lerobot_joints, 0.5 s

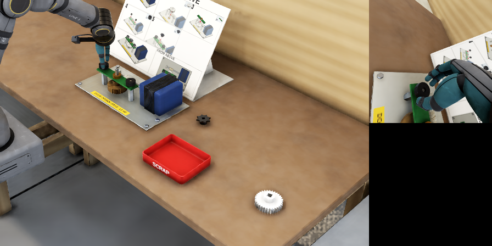R joints 21 21 21 108 38 33 -77, 508 70 88, -1 0 -100, 69 72 -1, 34, tips 13 16 104, 20 63 106, 5 62 105. Torso joints 536. Base. Camera -460 -1306 1058, 56 58 -58, 73 -68 2
{"j1.pos": 20.6, "j2.pos": 21.0, "j3.pos": 21.0, "j4.pos": 108.2, "j5.pos": 37.7, "j6.pos": 32.6, "j7.pos": -77.2, "grip.pos": 42, "thumb_x.pos": 12.6, "thumb_y.pos": 16.0, "thumb_z.pos": 104.3, "index_x.pos": 19.9, "index_y.pos": 63.1, "index_z.pos": 105.7, "middle_x.pos": 5.2, "middle_y.pos": 62.1, "middle_z.pos": 104.9, "t1.pos": 535.7, "forward.pos": 0.0, "left.pos": 0.0, "turn_left.pos": 0.0}

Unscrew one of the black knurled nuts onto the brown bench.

{"j1.pos": -25.3, "j2.pos": 13.2, "j3.pos": -18.3, "j4.pos": 118.1, "j5.pos": 2.8, "j6.pos": 13.0, "j7.pos": 3.5, "grip.pos": 43, "thumb_x.pos": 12.9, "thumb_y.pos": 16.1, "thumb_z.pos": 104.4, "index_x.pos": 20.3, "index_y.pos": 62.4, "index_z.pos": 105.8, "middle_x.pos": 5.2, "middle_y.pos": 61.6, "middle_z.pos": 104.9, "t1.pos": 535.7, "forward.pos": 0.0, "left.pos": 0.0, "turn_left.pos": 0.0}
